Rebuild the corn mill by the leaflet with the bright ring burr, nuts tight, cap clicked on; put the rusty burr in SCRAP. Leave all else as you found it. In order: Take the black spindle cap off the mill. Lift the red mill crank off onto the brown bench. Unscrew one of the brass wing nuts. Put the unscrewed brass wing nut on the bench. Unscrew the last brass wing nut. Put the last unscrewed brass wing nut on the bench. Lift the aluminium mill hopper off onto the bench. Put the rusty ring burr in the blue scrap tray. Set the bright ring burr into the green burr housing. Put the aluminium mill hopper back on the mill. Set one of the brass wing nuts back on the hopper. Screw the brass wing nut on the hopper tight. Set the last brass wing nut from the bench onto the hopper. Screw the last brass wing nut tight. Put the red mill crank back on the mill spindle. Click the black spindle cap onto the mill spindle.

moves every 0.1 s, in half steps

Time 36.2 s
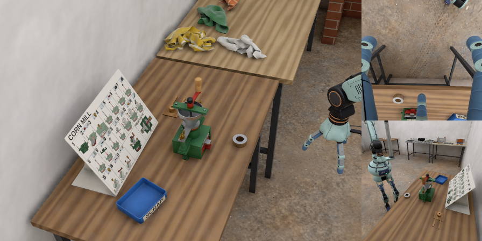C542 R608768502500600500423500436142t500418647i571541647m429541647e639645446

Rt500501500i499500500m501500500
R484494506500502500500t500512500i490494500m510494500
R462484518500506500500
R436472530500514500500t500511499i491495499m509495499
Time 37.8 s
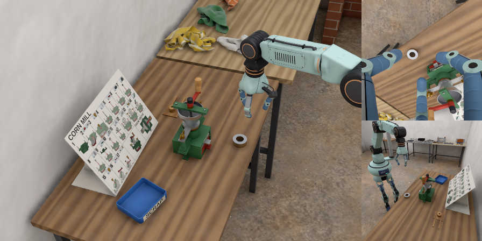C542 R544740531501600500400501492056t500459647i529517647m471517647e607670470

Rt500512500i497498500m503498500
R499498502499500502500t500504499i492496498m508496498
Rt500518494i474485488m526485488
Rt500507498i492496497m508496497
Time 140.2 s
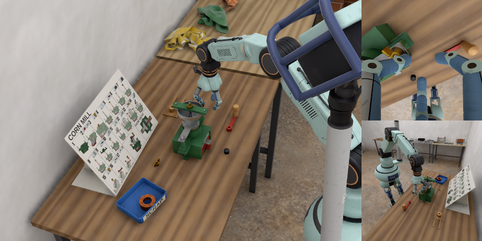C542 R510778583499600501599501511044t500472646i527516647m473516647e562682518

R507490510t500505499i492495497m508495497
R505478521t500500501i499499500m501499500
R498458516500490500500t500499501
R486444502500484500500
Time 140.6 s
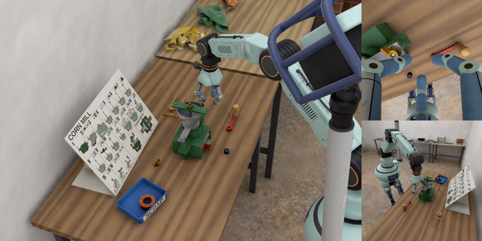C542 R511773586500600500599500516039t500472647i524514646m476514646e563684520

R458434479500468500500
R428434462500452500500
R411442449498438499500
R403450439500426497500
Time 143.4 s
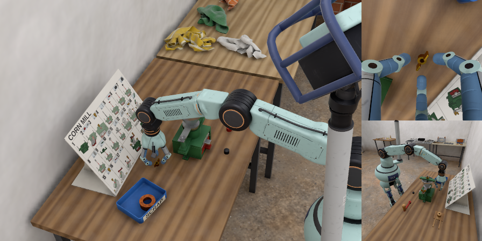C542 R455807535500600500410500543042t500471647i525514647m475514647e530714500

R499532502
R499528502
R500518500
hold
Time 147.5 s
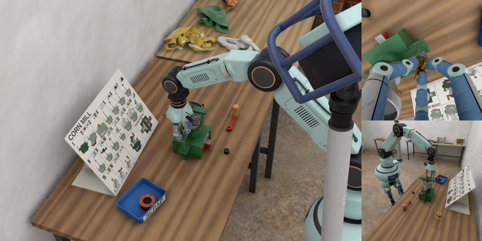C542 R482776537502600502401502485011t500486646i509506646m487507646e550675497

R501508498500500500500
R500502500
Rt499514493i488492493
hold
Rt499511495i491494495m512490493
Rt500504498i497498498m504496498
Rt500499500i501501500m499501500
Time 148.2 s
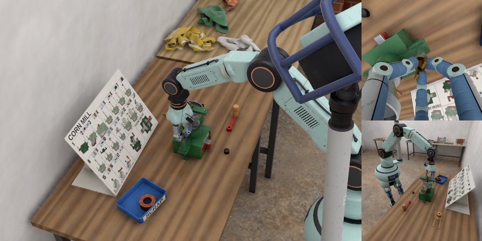C542 R482777537502600502401502485012t500485647i510506646m487508646e550676498

Rt500497500i503502500m497502500
Rt500495500i504502500m496502500
Rt500483499i518510500m485508500
Rm484509500
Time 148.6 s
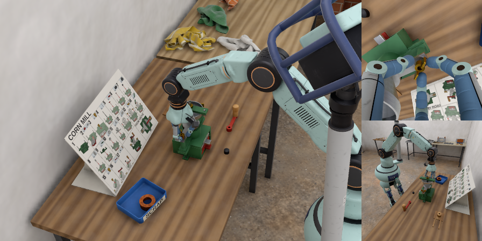C542 R482777537502600502401502485033t500474647i519511646m478512646e550676497

Rt500489500m489506500
Rm496502500
hold
R498500499
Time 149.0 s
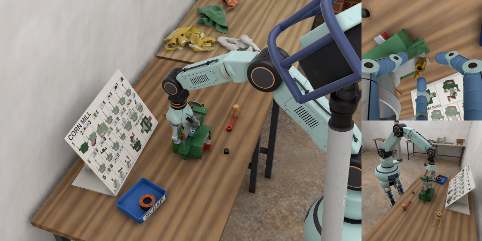C542 R482777537502600502401502485050t500467647i528517646m471516646e550676498

R491498496499500502500
R482498491498500503500
R481498486496500502500
R483500483
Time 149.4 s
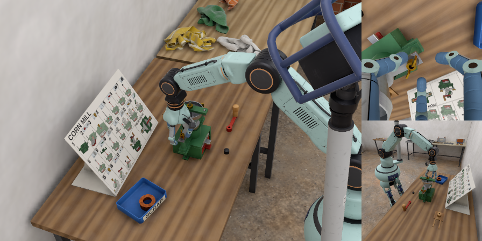C542 R478776535500600500401500485050t500467647i528517646m471516646e549677497

hold
R495500496
hold
hold
R488500489
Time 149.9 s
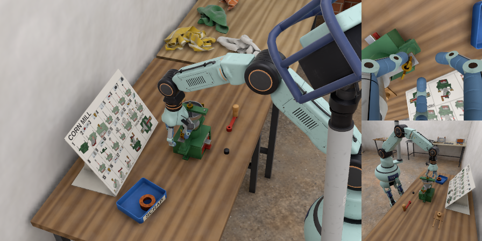C542 R477776534500600500401500485050t500467647i528517646m471516646e548677497

R473500483
R458500496
R453502517
R472502539t500504499
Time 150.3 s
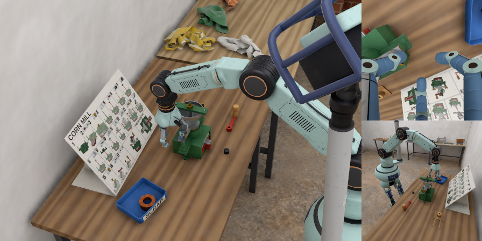C542 R470776533501600500401501485052t500464647i528517646m471516646e543683497

R496500552t500505499
R528500543
R549502524
R553502492
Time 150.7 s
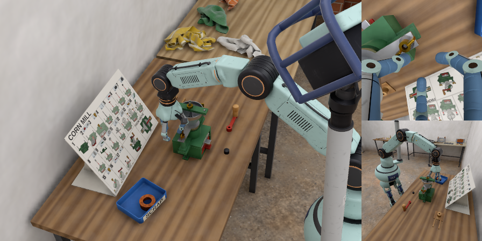C542 R474776541500600500401500485047t500472646i528517646m471516646e545684500

R541502465t500496501
R510500450t500495501
R480500450500500500500
R457500471t500498500
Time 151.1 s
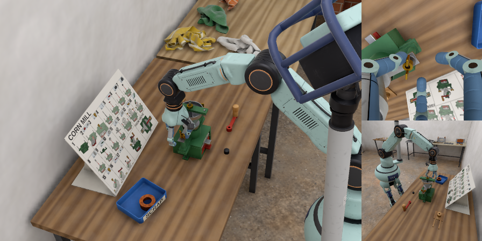C542 R477776533500600500401500484051t500465647i528517646m471516646e547678496

R447500498
R460502530t500503499
R482502549t500505499
R513500549t500505499
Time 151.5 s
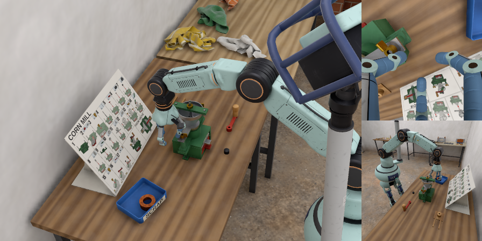C542 R469777536500600500401500485052t500464647i529517646m471516646e542686499

R542502538
R554502508
R549502477
R526500455t500496501
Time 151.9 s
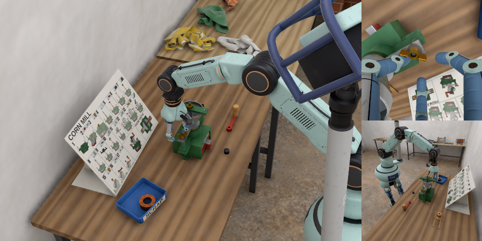C542 R477777540500600500401500485048t500470646i529517646m471516646e548679499

R496500448
R467502461t500497501
R449500485
R453500517t500502500
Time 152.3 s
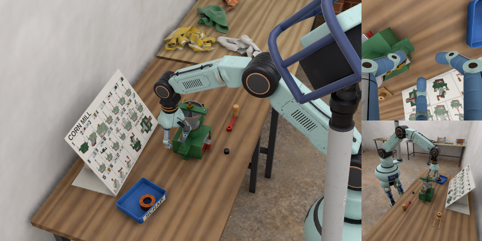C542 R472777532500600500401500484053t500463647i529517646m471516646e545681496

R469500542t500504499
R498502550t500505499
R526502546t500504499
R547502520
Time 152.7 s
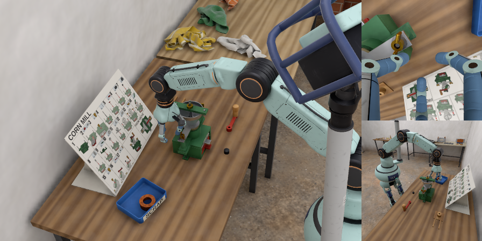C542 R471777541500600500401500485048t500470646i529517646m471516646e543686500

R555500493t500499501
R538500466t500497501
R512502449t500496501
R480502453t500497501
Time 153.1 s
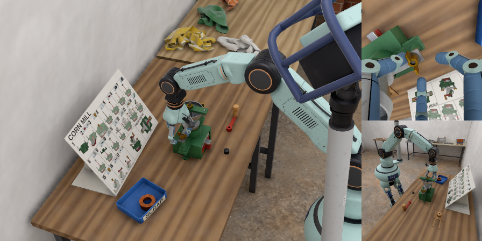C542 R478777536500600500401500484050t500468647i529517646m471516646e548678498

R457500468t500498500
R448500499t500501500
R457500531
R484500548t500505499
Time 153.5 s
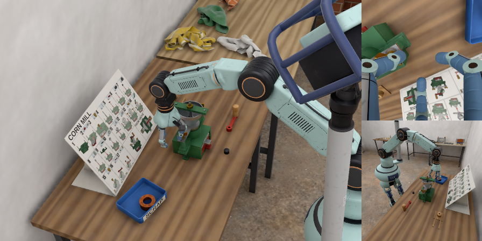C542 R469777535500600500401500485052t500463648i529517646m471516646e543685498

R512502551t500505499
R539502534
R553502509
R538500478t500497500
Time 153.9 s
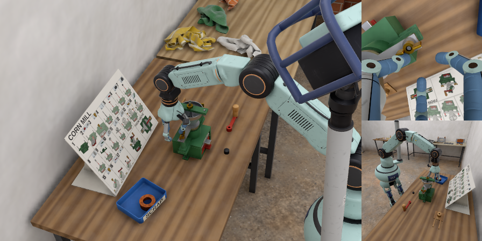C542 R475777541500600500401500485047t500471646i529517646m471516646e546682500

R515502459
R494502454t500496500
R482502460
R475500474t500502500
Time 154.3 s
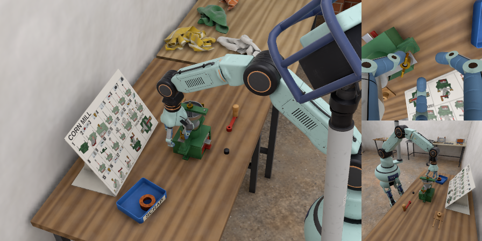C542 R476777534500600500401500484053t500463647i529517646m471516646e547679497

R473500485t500504500
R475500497t500505500
R479500502t500507499
R485500504t500509499
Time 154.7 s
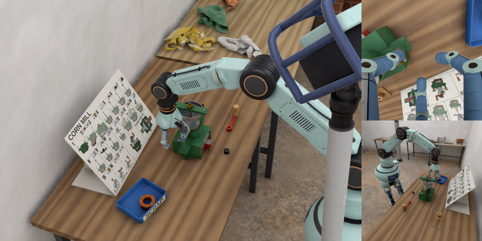C542 R472777532501600500401501485054t500461648i529517646m471516646e544682496

Rt500510498
Rt500511498
Rt500512497
R492500501t500513497
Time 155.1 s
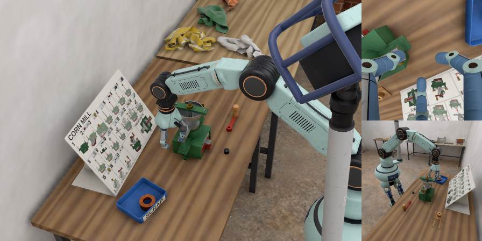C542 R471777532501600500401501485053t500462648i529517646m471516646e544682496

R487502511t500513497
R483502520t500513497
R487502528t500513497
R496502532t500513496
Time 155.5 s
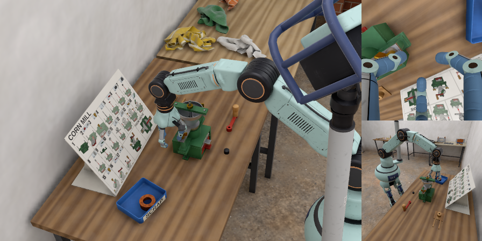C542 R470778534501600499401501485051t500465647i529517646m471516646e543685498

R501500536t500513496
R500500540
R500500540
R497498540t500507498
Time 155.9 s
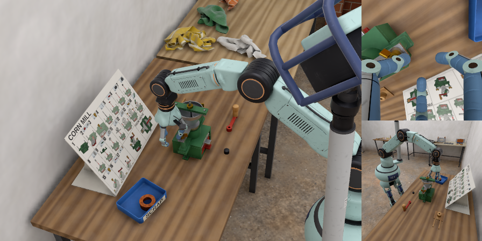C542 R471778535501600499401501488047t500472645i529517646m471516646e543685499

R496498539t500505498
Rt500503499
hold
Rt500502499
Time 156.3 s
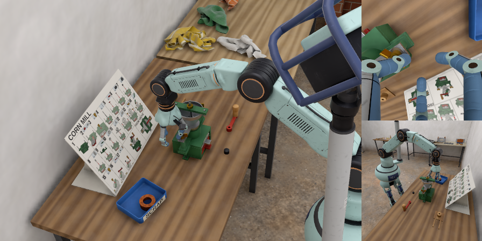C542 R471778536501600499401501489047t500472646i529517646m471516646e543685499

R495498536t500502500i497498500m504498500
R492498521t500509497i488493496m512493496
R486494505t500523490i471483485m530483485
R486486492t500537479i459476469m541477469
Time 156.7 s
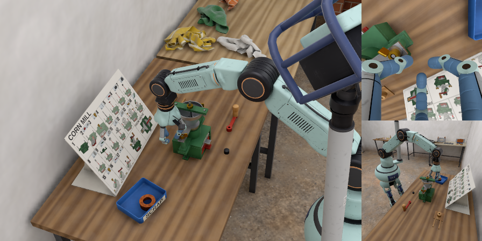C542 R470777536500600500401500488010t500484641i510506639m490505639e543685498

R493474482t500495502i508504504m492505504
R504456478
R516438485i520512511m480513511
R549438484
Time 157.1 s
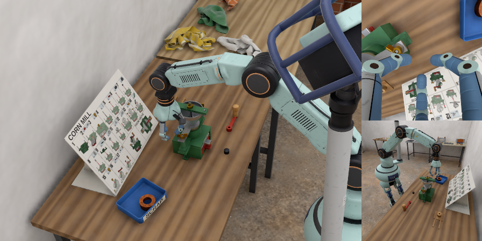C542 R472767532500600500401500485038t500472646i523513646m477513646e546679495

R583452479t500499500i504503501m496502501
R605470478
R619484486t500499500
R623500501t500499500
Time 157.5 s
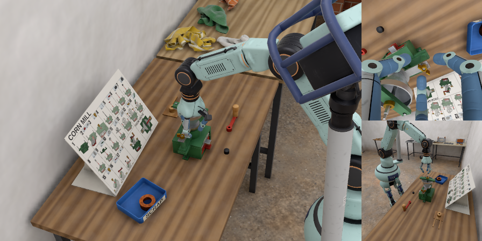C542 R495761528499600500401499485042t500472647i525515646m475514647e562661490

R621512517
R615522540
R602528558
R586536576
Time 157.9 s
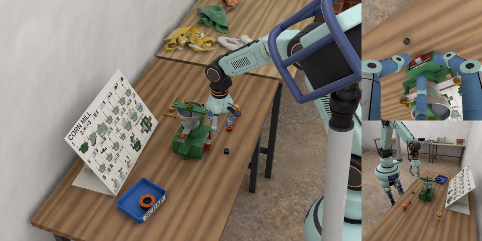C542 R519766538499600500401499485042t500471646i525515646m475514647e575654491

R569540588
R552546601
R538548607
R524554609
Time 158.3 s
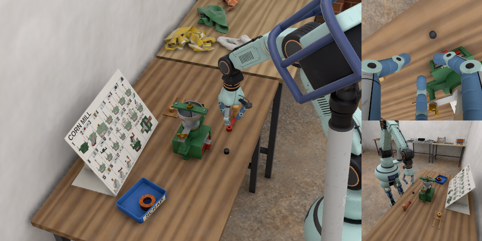C542 R530776560500600500401500485042t500471646i525515646m475514647e574660503

R512558606
R502564596
R495564578
R494554548
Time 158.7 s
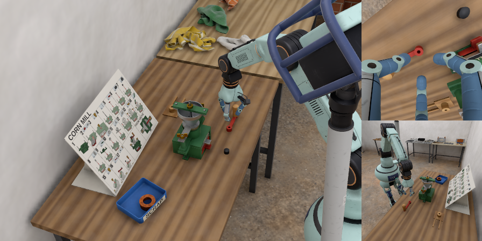C542 R530790579500600499401500485042t500471646i525515646m475514647e570675518

R496538519
R496520505
hold
hold
R500500500
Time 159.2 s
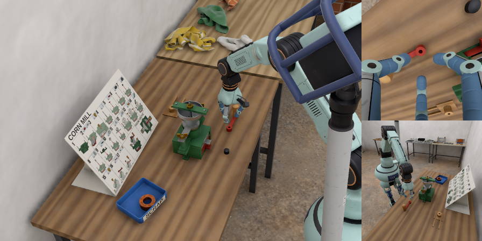C542 R530793580500600500401500485042t500471646i525515646m475514647e569679521

R500506500
R500528503
R499552504500502500500
R500562507
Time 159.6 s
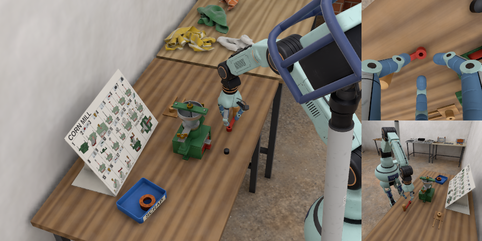C542 R530799580500600500401500485042t500471646i525515646m475514647e567682523

R501558506500502500500
R500550503
R500540500
R500522500
